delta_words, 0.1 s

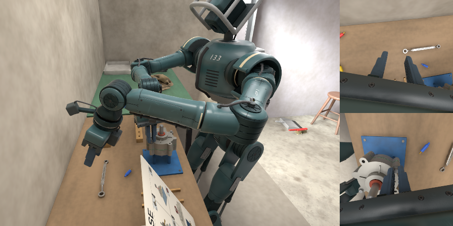R -63 458 703, 1 100 1, -91 2 -42, 9. L -205 377 487, -41 91 8, 18 -1 98, 38. Base. Camera 598, 1 44 90, 100 -2 0

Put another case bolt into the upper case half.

R left 1 down 1 near 1 cw 28 close 1 L near 1 B500500500
